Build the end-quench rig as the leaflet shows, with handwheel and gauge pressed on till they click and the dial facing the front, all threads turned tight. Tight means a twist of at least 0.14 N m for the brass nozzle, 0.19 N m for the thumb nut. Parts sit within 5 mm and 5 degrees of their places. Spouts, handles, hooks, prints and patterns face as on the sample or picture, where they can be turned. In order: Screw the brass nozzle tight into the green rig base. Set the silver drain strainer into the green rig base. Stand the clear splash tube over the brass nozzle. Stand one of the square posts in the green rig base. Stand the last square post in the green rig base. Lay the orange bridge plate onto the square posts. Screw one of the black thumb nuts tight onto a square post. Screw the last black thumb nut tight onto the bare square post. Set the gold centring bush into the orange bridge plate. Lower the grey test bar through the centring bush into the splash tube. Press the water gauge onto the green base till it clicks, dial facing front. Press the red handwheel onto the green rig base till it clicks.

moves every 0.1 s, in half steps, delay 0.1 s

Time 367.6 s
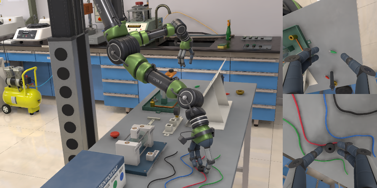C518 R545654518500600500460500592035t500474645i512526646m488525647e479563587 L563622760500600500571500571056t500537645i512464647m488463646e467573724

R498504501t500505500i500496500m500495500
Rt500505500i500496500m500495500
Rt500505500i500496500m500495500
Rt500505500i500496500m500495500
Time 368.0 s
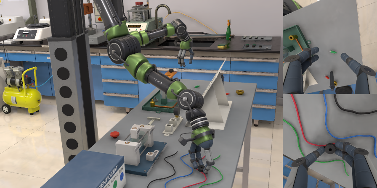C518 R545655518500600500460500592024t500479645i512521646m488520647e480562586 L563622760500600500571500571056t500537645i512464647m488463646e467573724

Rt500505500i500496500m500495500
Rt500501500i500501500m500499500
R498502501t500504498i500498499m500497498
Rt500505498i500496499m500496498
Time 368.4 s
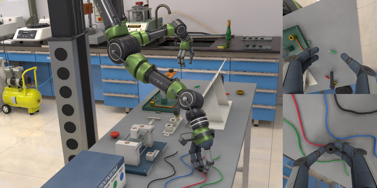C518 R545655518501600500460500592021t500481646i512520647m488518647e480562586 L563622760500600500571500571056t500537645i512464647m488463646e467573724

hold
Rt500505499m500495499
R497492503
R496476507
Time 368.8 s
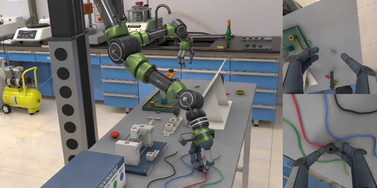C518 R545655518500600500460500592020t500482645i512520646m488518646e480562586 L563622760500600500571500571056t500537645i512464647m488463646e467573724

R493460529500496500500t500504499m500496499
R489452564500490500500t500503499i500497499m500497499
R483454599500484500500
R480458621500480500500t500504499
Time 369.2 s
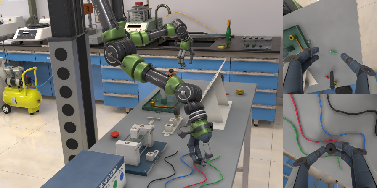C518 R544649524500600500457500590020t500482645i512519647m488518647e475565592 L563622760500600500571500571056t500537645i512464647m488463646e467573724

R480460630500478500500t500505498i500496499m500496499
R481462632500478500500
R481464632502478501500
R479466632502476499500
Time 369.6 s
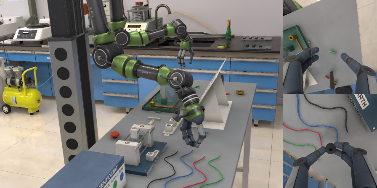C518 R541643545500600499446501584019t500482645i512519647m488518647e462571606 L563622760500600500571500571056t500537645i512464647m488463646e467573724

R479466632502476499500
R479466634502474501500
R479464634500474500500
R479466632500474500500
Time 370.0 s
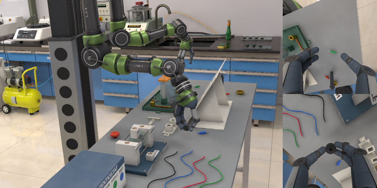C518 R538637568500600500434500575019t500482645i512519647m488518647e449573615 L563622760500600500571500571056t500537645i512464647m488463646e467573724

R479466632502474501500
R479466632502474501500
R481466632502474501500
R481466632502472499500
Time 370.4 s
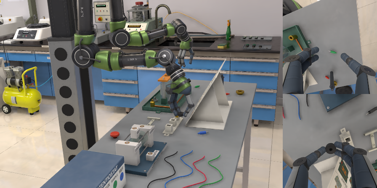C518 R535631590500600499424501565019t500482645i512519647m488518647e438572618 L563622760500600500571500571056t500537645i512464647m488463646e467573724

R481466632502472499500
R479466632502472501500
R479466632502474501500
R479466632502474501500
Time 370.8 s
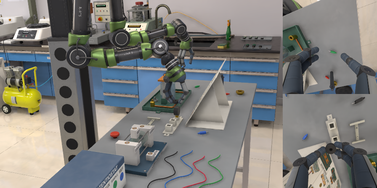C518 R532625613500600499414501551019t500482645i512519647m488518647e431571615 L563622760500600500571500571056t500537645i512464647m488463646e467573724

R481466632502474501500
R481466634502474501500
R481466634502474501500
R481466634502476501500
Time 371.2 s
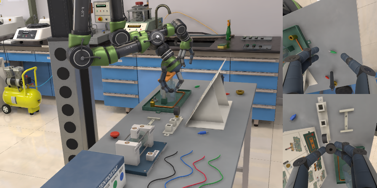C518 R529619635500600499407501538019t500482645i512519647m488518647e432571610 L563622760500600500571500571056t500537645i512464647m488463646e468573724

R481466634502476501500
R481466634502476501500
R481466634502478501500
R481468634502478501500
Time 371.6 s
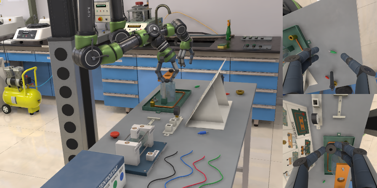C518 R526614658501600499403501524019t500482645i512519647m488518647e440572610 L563622760500600500571500571056t500537645i512464647m488463646e468573724

R481474626502480501500
R483482612502484501500
R488494582502488501500
R493512546t500502500m500497499
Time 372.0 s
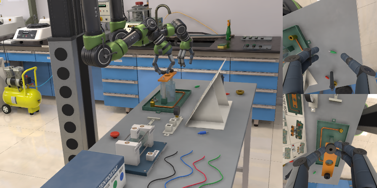C518 R523610679501600500401501513019t500482645i512519647m488518647e449573617 L563622760500600500571500571056t500537645i512464647m488463646e467573724

R495520517
hold
Rt500504499i500497499
hold
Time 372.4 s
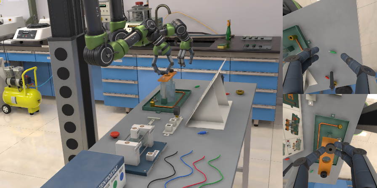C518 R523612683500600500401500511020t500481646i512519646m488518647e451573619 L563622760500600500571500571056t500537645i512464647m488463646e467573724

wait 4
R499500498
hold
hold
R501506498
R502514499
